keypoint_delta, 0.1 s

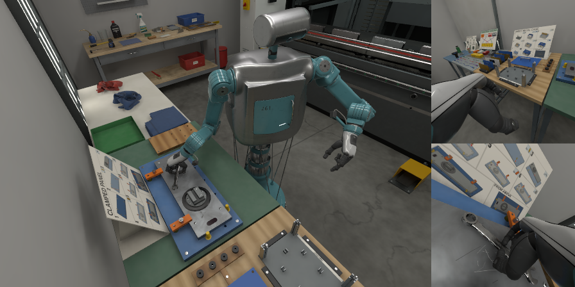R -247 810 733, -5 100 0, -100 -5 -2, 4, tips 18 33 106, 18 60 108, 6 44 64. L 416 656 617, -50 87 0, -1 -1 100, 37, tips 15 -11 124, 15 -82 126, 6 -44 74. Base. Camera 828, -4 65 76, 100 7 0

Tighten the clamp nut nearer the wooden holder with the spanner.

R500488500495500500504500500t500502499i501494498m500501498 L500500500500500505500500496t500500500i501501500m500500500 B500500500
